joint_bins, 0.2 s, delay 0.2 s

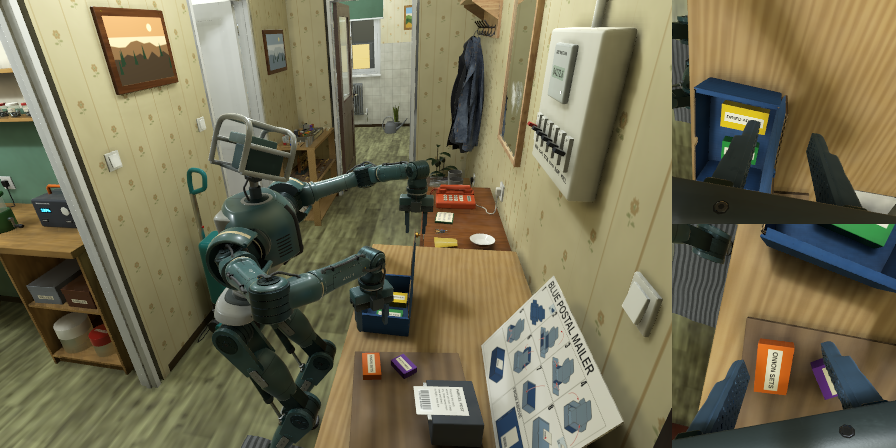R joints 110 50 -109 111 101 -82 116, 426 -210 121, -1 0 -100, 85 53 0, 66. L joints 99 31 -78 78 98 -103 -42, 527 155 234, 0 -10 -100, 100 -1 0, 44. Torso joints 377. Base. Camera 565 -1049 856, -23 87 -44, 97 22 -7

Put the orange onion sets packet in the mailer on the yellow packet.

136 136 119 124 130 128 143 153 128 128 128 128 128 128 128 102 127 128 128 128
